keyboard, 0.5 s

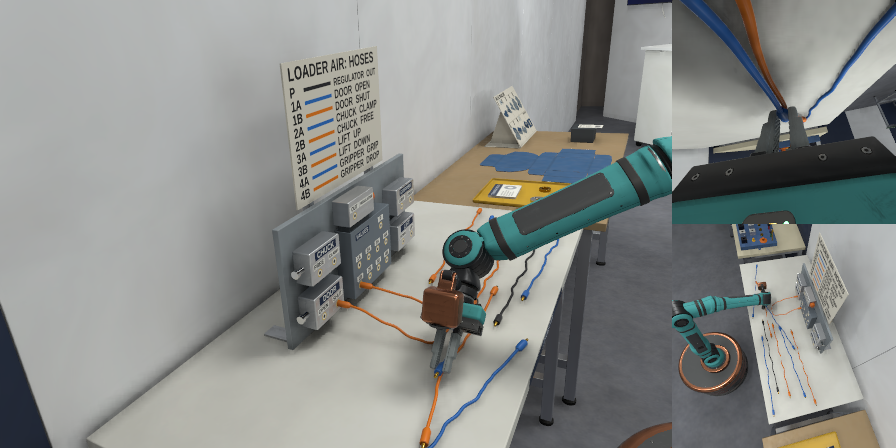R 149 612 809, -36 71 -60, 85 0 -52, 14. Camera 650, -3 36 93, 100 8 0

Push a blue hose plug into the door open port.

> a34 r19 w31 e20 x14
